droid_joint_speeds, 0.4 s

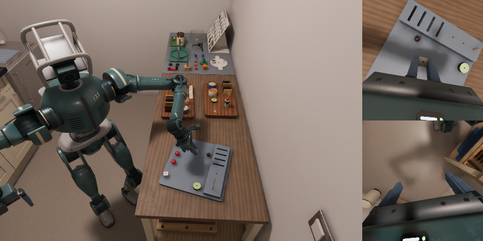R joints 145 87 -122 115 102 -109 29, 333 -417 233, 0 0 -100, 0 100 0, 110. L joints 81 57 -88 109 -126 90 97, 509 329 88, 36 35 -86, 69 -72 0, 20. Torso joints 393. Base. Camera 976 -233 1011, -51 50 -70, 70 72 0

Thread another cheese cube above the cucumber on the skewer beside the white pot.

[0.01, -0.01, 0.01, -0.01, 0.02, -0.02, 0.00, 0.00, 0.19, 0.75, -0.09, 0.37, 0.13, -0.18, -0.34, 0.83, -0.010, 0.000, 0.000, 0.000]
